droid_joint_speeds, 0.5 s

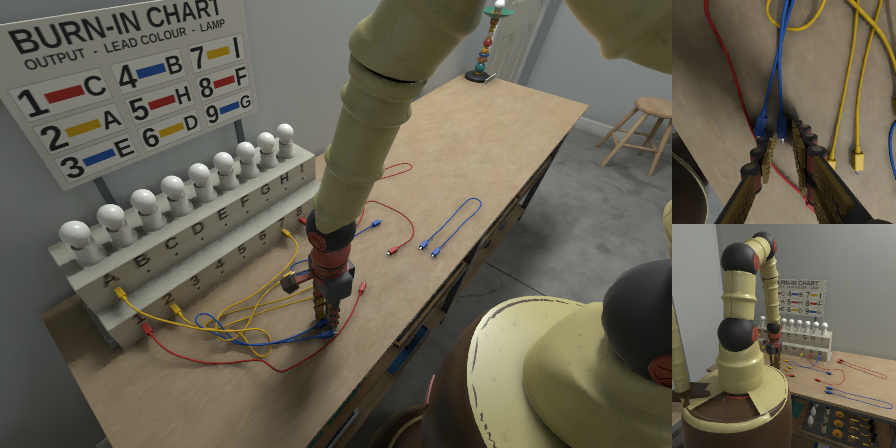R joints 9 13 47 105 0 14 118, 440 -65 24, 0 0 -100, 79 -61 0, 23. Torso joints 221. Base. Camera 279 290 688, 28 -66 -70, -91 -41 2

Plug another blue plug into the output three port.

[-0.09, 0.04, -0.01, -0.05, -0.01, 0.02, 0.09, 0.83, 0.000, 0.000, 0.000, 0.000]
